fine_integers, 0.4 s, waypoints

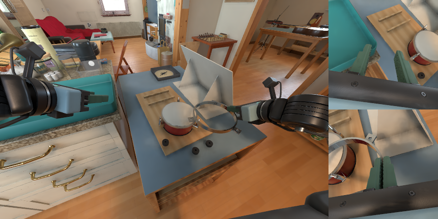R 514 -331 141, 77 14 -63, 18 -98 -1, 3. L 517 158 249, 73 -36 -58, -44 -90 0, 43. Base. Head -8 44. Camera 220 -11 455, 72 -9 -69, -13 -99 0
51412,-33075,14089,-27514,-2403,-13160,326,51679,15777,24914,25522,-5894,13164,4334,0,0,0,-1316,7643

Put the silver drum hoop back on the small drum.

57137,-23630,14613,-26451,-4688,-12833,0,51705,15778,24888,25532,-5868,13156,4334,-6,-22,-1,-1319,7643
